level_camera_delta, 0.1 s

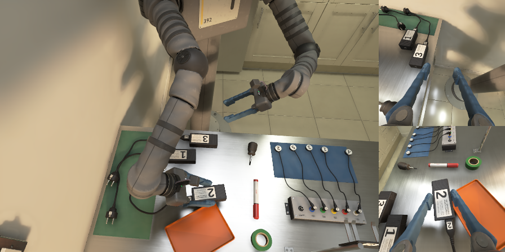R 57 745 221, 71 70 7, 10 0 -99, 49. L 151 722 539, -77 64 4, 5 0 100, 64. Camera 814, 0 84 54, 100 0 0

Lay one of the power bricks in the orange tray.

R484501474500527501490 L500500500
